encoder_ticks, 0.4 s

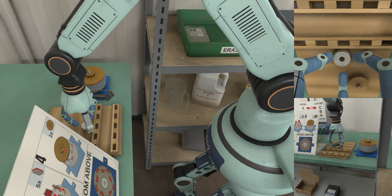R joints 7 29 101 2 42 -68, 481 -63 33, -1 0 -100, 51 86 0, 40, tips 0 -28 147, 24 14 146, -24 14 147. Torso joints 269. Base. Camera 336 367 584, -8 -69 -72, -100 8 4
2130,2383,3199,2066,2523,1277,40,0,-28,147,24,14,146,-24,14,147,269,0,0,2048

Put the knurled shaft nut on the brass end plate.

2131,2403,3198,2068,2505,1272,40,0,-28,147,24,14,147,-24,14,147,269,0,0,2048
